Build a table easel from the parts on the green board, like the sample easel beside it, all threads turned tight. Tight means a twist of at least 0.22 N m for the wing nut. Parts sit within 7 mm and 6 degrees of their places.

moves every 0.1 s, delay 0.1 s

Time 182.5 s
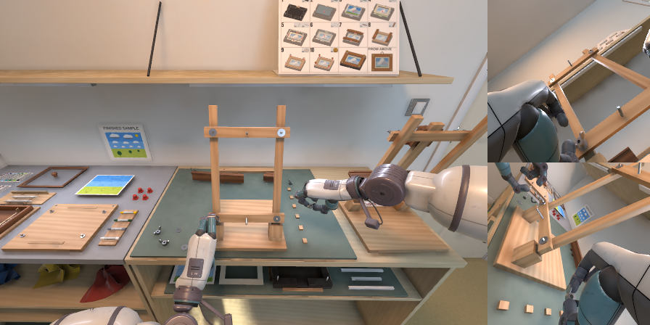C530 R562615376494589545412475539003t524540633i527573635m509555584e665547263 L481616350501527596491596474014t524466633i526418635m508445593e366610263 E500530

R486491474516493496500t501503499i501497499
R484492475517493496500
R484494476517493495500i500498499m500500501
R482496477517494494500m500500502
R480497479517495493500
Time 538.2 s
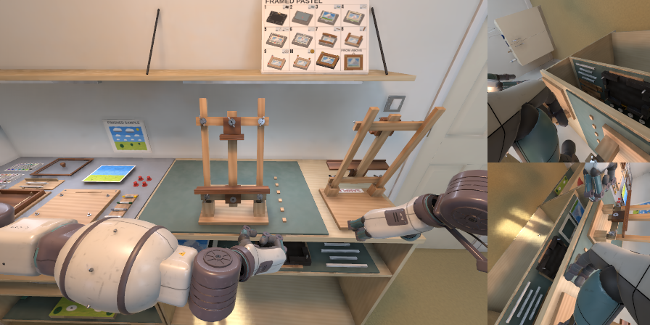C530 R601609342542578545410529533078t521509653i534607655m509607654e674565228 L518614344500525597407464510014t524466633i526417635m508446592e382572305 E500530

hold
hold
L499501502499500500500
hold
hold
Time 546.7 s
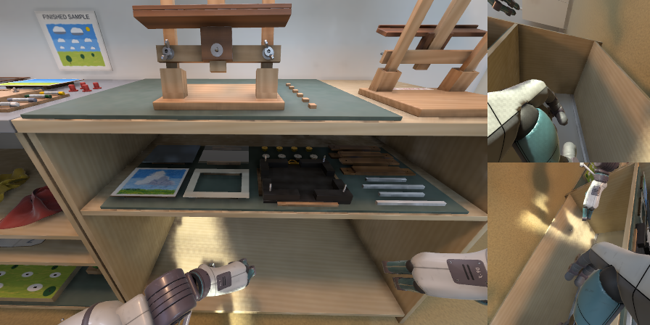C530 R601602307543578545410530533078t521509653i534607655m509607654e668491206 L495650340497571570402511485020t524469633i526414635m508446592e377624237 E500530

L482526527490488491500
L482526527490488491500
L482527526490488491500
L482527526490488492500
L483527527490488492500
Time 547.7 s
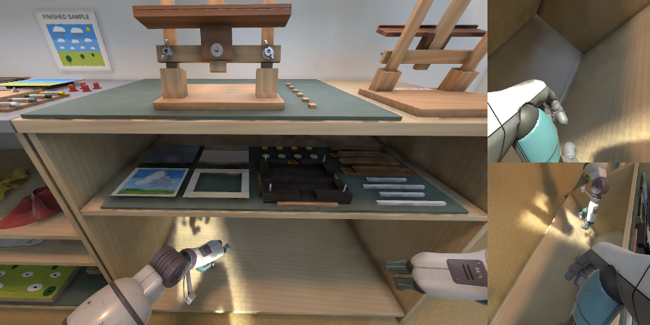C530 R601602307543578545410530533078t521509653i534607655m509607654e668491206 L476681367498593536426523437020t524469633i526414635m508446592e389632240 E500530

L485528526490486495500
L486529525490486496500
L487528525490486497500
L488528524490486497500
L489529523490486498500
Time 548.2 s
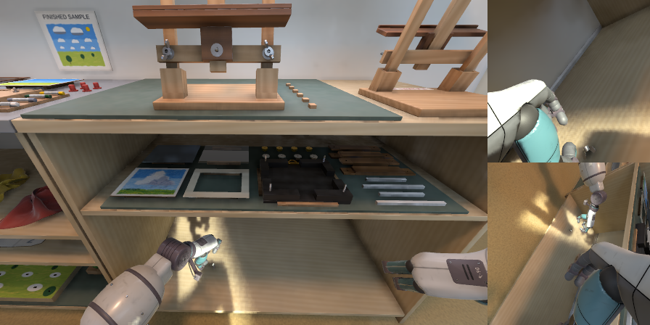C530 R601602307543578545410530533078t521509653i534607655m509607654e668491206 L468696381499599517446514417020t524469633i526414635m508446592e401635248 E500530

L491527521490487499500
L494524519491488500500
L496518514494491500500
L498513509496494500500
L499507505
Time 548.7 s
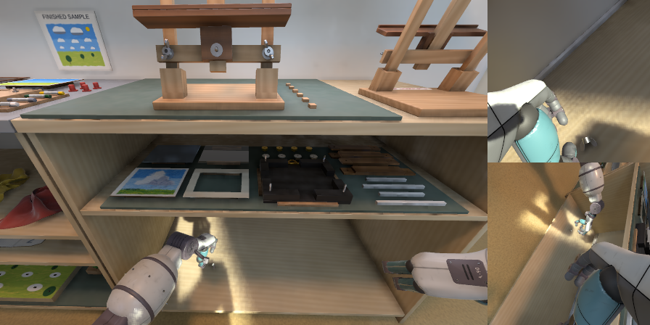C530 R601602307543578545410530533078t521509653i534607655m509607654e668491206 L464709389501600500465501406020t524469633i526414635m508446592e415635259 E500530

hold
hold
hold
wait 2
Lt505498502i499496502m500500502
Lt531482503i499479509m499501519
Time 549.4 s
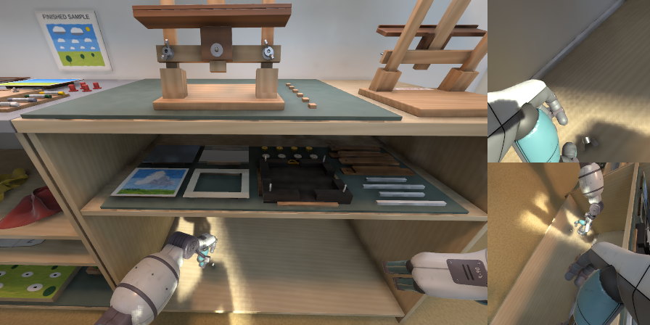C530 R601602307543578545410530533078t521509653i534607655m509607654e668491206 L465710390500600500466500406020t524469633i526414635m508446593e417635261 E500530

Lt554459494i501447507m497464555
Lt556438477i505427491m497400553
Lt530428461i512433476m499375517
Lt496438461i510466481m501405483
Lt487463474i508488490
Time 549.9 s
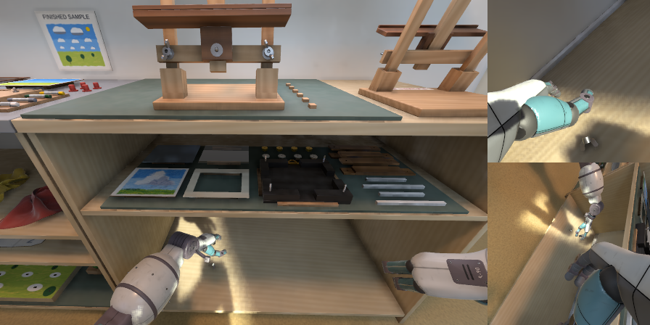C530 R601602307543578545410530533078t521509653i534607655m509607654e668491206 L465710390500600500466500406044t591399609i532332628m506339648e417635261 E500530

Lt493487488i501503503m500491493
Lt498508506i493528522m499526516
Lt492527517i489567534m499584519
Lt477544517i491597525m501619478
Lt462553504i496582509m503595445
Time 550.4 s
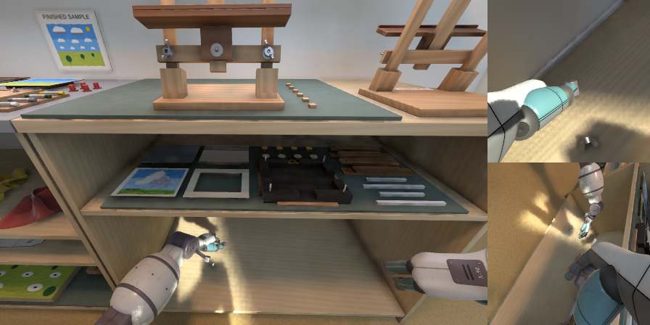C530 R601602307543578545410530533078t521509653i534607655m509607654e668491206 L465710390500600500466500406000t573391605i527371653m505375655e417635261 E500530

Lt464543492i500546498m502544444
Lt475528492
Lt487514495i500503499m501501491
Lt494503497i500504499
L504502503t497503498i501506499
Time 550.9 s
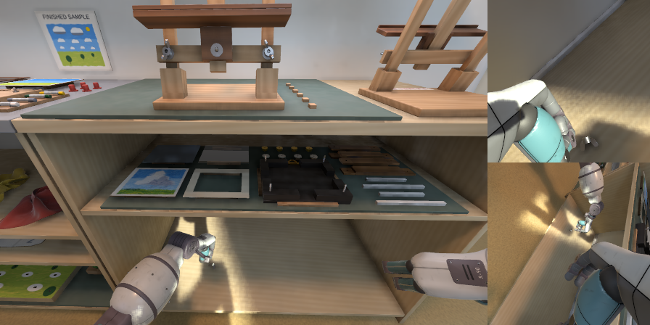C530 R601602307543578545410530533078t521509653i534607655m509607654e668491206 L465710390500600500466500406000t532443601i525435655m508445594e417635261 E500530

L510505507
L515507511i500502499
L516509512i500501500
L513507509i500502500
L507503504i500502500
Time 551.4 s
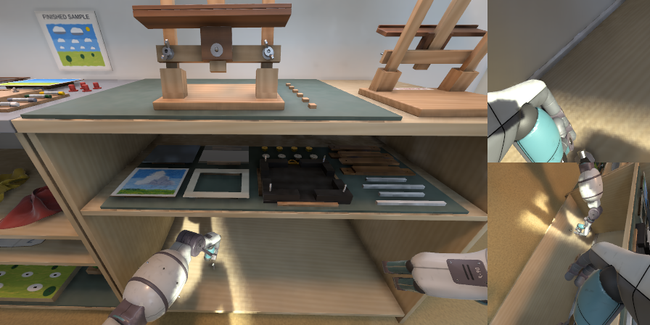C530 R601602307543578545410530533078t521509653i534607655m509607654e668491206 L471713395500600499466500406000t530446600i526440654m509445593e424634266 E500530

Li500501500
hold
L499500500t500499500
hold
L500501500
L500505500
L500510500
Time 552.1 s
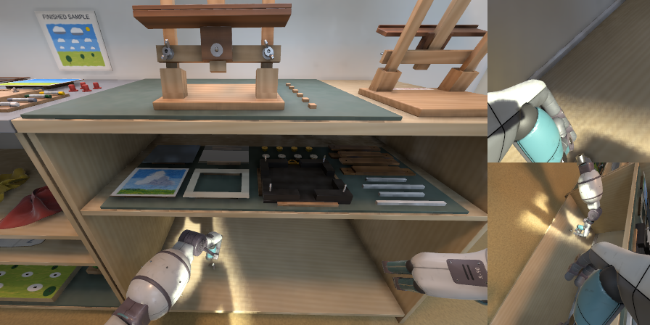C530 R601602307543578545410530533078t521509653i534607655m509607654e668491206 L472713395500600500466500406000t530445600i526440654m509445593e425634267 E500530

L500512500
L500511500500499500500
L500508501
L500506500
L500505500
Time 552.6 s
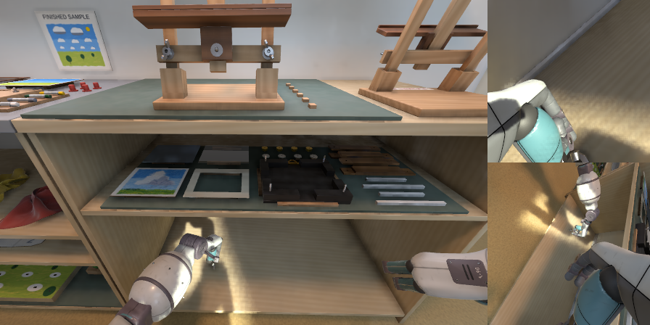C530 R601602307543578545410530533078t521509653i534607655m509607654e668491206 L471719395500600500467500406000t530445600i526440654m509445593e427634267 E500530

L501504500
hold
L500504499
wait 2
L500498498
L499492497
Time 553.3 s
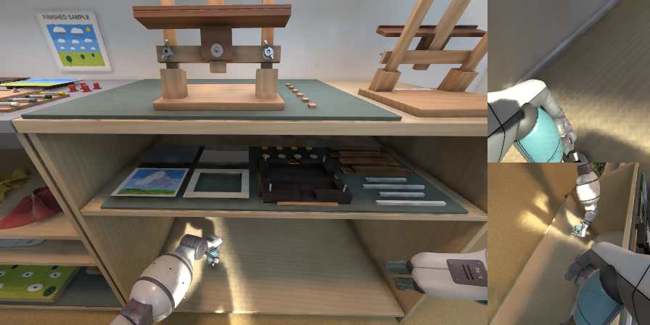C530 R601602307543578545410530533078t521509653i534607655m509607654e668491206 L471719396500600500467500406000t530445600i526441653m509445593e428634268 E500530

L499487498
L498486497
L496490493e487501494
L493494489
L492495487
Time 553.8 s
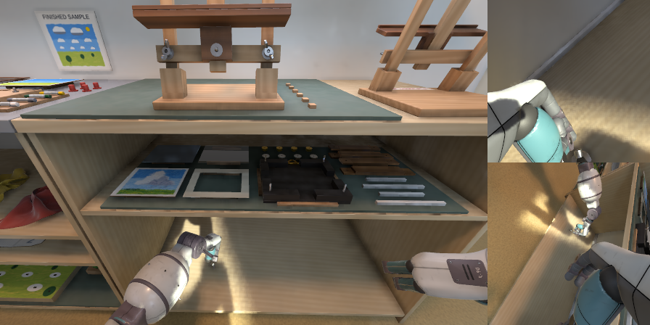C530 R601602307543578545410530533078t521509653i534607655m509607654e668491206 L470714393500600500467500406000t530445600i526441654m509445593e423635265 E500530

L493496488
L495501492
L499505497
L501507500
L501507500
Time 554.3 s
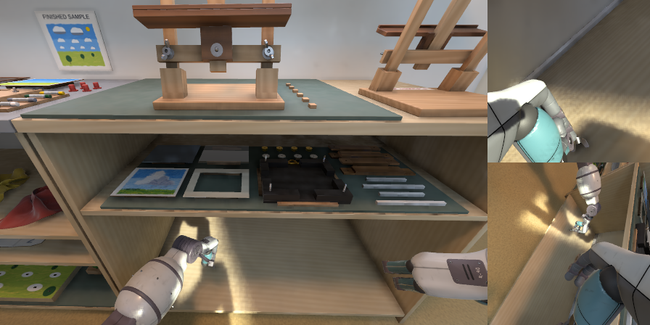C530 R601602307543578545410530533078t521509653i534607655m509607654e668490206 L468714389500600500467500406000t530445600i526441654m509445593e419636260 E500530

L501504502
L502502504
L503503504
L503503504
L502502505
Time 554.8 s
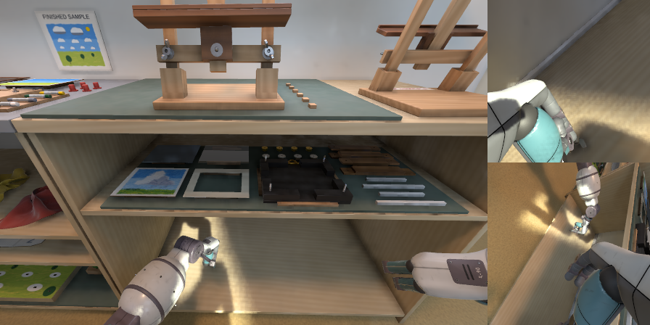C530 R601602307543578545410530533078t521509653i534607655m509607654e668491206 L469716390500600500467500406000t530445600i526441654m509445593e421636262 E500530

L502501505
L502502504
L503502504
L503502505
L503502505
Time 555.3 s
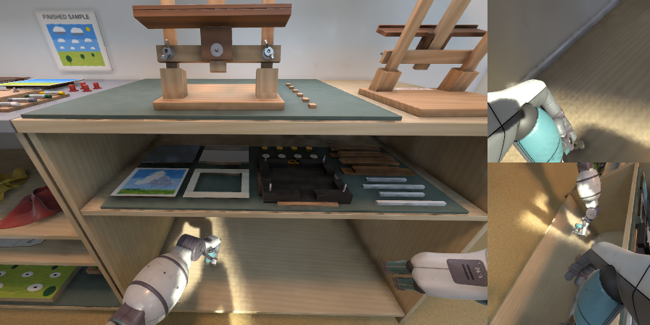C530 R601602307543578545410530533078t521509653i534607655m509607654e668491206 L470716393500600500467500406000t530445600i526441653m509445593e423635264 E500530

L503502505
L503501504i500501500
L502500504
L502499504i500501500
L502495503
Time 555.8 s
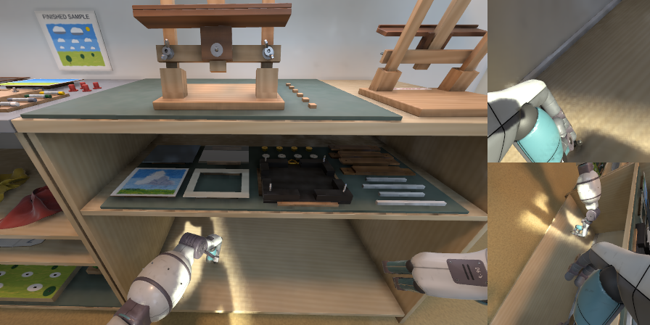C530 R601602307543578545410530533078t521509653i534607655m509607654e668491206 L472717395500600500467500406000t530445600i526440654m509445593e426634267 E500530

L501491501
L500489501
L498490500
L494490499
L489491497
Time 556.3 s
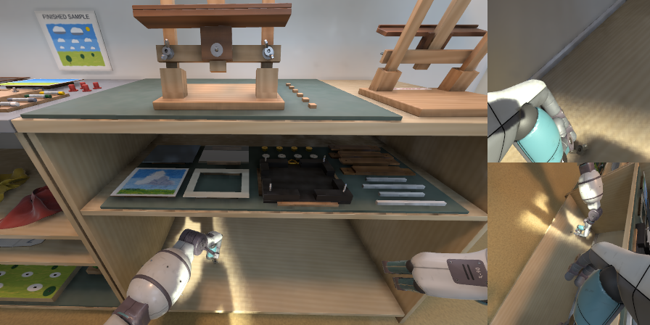C530 R601602307543578545410530533078t521509653i534607655m509607654e668491206 L471712396500600500467500406000t530445600i526441653m509445593e425634267 E500530

L487492496
L488493496
L493496498
hold
L500500500
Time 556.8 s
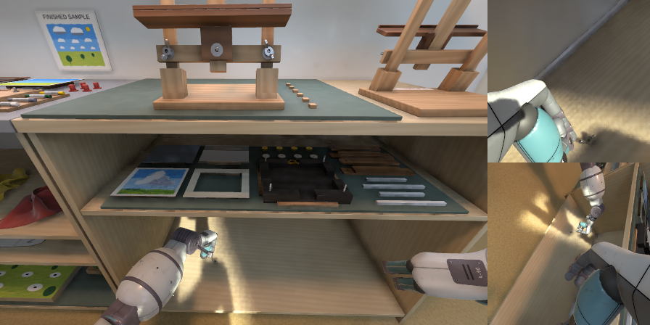C530 R601602307543578545410530533078t521509653i534607655m509607654e668491206 L466709394500600500467500406000t530445600i526441653m509445593e419634264 E500530

hold
hold
hold
L501500500
hold
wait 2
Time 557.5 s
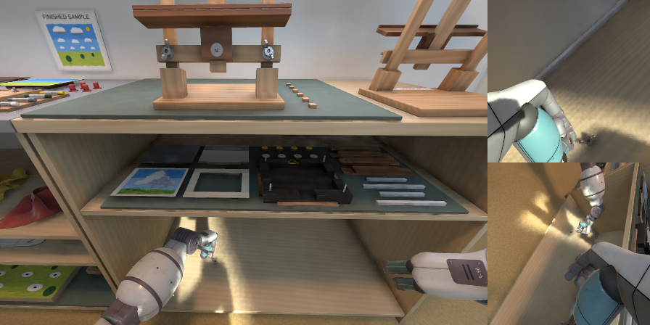C530 R601602307543578545410530533078t521509653i534607655m509607654e668491206 L466709394500600500467500406000t530445600i526441653m509445593e419634265 E500530

Lt500500502i500497501
Lt499502520i498479505
Lt496521545i496457505
Lt492556550i496444500
Lt493562532i498451495
Lt496546509i499470494
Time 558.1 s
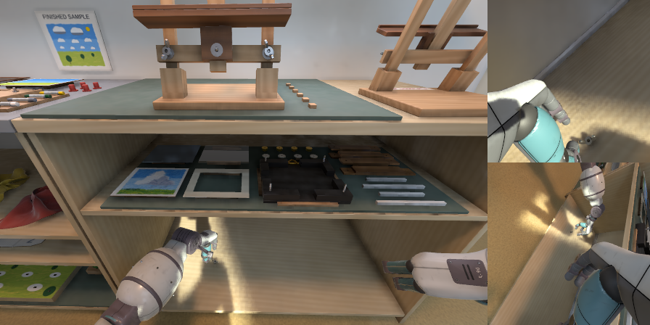C530 R601602307543578545410530533078t521509653i534607655m509607654e668491206 L466709394500600500467500406039t524478652i522393658m509445593e419634265 E500530

Lt499522498
Lt500509498
hold
Lt500495501i500503501
L500501500500501500500t500490501i500507501
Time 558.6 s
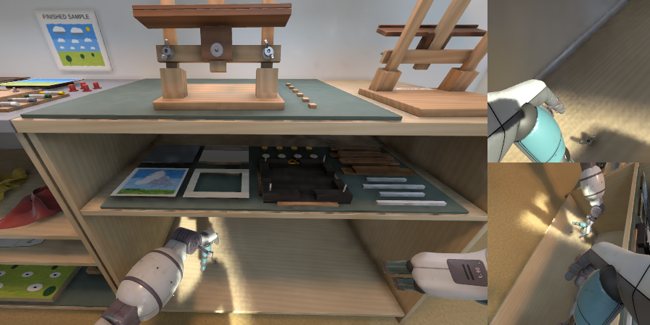C530 R601602307543578545410530533078t521509653i534607655m509607654e668491206 L466709394500600500467500406084t522513652i521372653m509445593e419634265 E500530

L501502500500502500500t499488501i500510501
L501502500500502500500t499489500i500510500
L501502499500502500500t500490500i500510500
L500502499t500490500i500510500
L500503500500501500500t500490499i500510499
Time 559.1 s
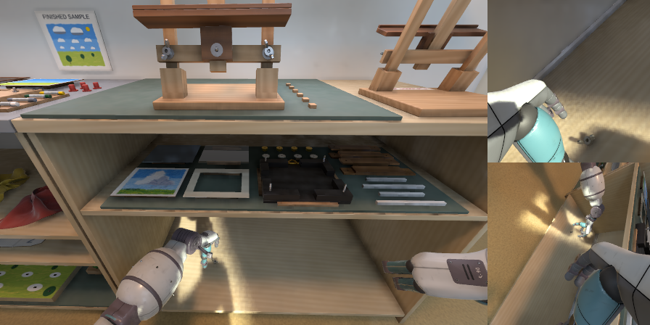C530 R601602307543578545410530533078t521509653i534607655m509607654e668491206 L467710394500600500464500407057t521494653i521389655m509445593e419633265 E500530

L500503500500502500500t500490493i500511493
L501502500t501489487i501511487
L500502500500502500500t502490484i502510484
L501502500t502494487i503508487
L500502500500502500500t501494492i502509493
